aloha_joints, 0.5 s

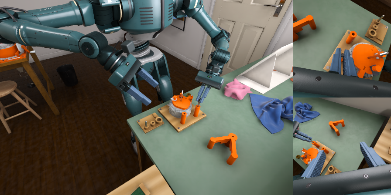R joints 74 89 -83 134 -102 34 7, 416 -235 286, 57 51 -65, 66 -75 -1, 80. L joints 33 38 -56 111 -120 56 -18, 418 30 120, 21 -64 -74, -95 -32 0, 6. Torso joints 415. Base. Camera 716 -427 570, -65 39 -65, 53 85 -3
[0.569, 0.657, -0.977, 1.935, -2.102, 0.978, -0.310, 0.06, 1.295, 1.556, -1.452, 2.341, -1.772, 0.597, 0.129, 0.72, 0.415, 0.000, 0.000, 0.000]

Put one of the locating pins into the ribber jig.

[0.553, 0.651, -0.986, 1.908, -2.108, 0.952, -0.332, 0.00, 1.295, 1.556, -1.452, 2.341, -1.771, 0.597, 0.129, 0.72, 0.415, 0.000, 0.000, 0.000]
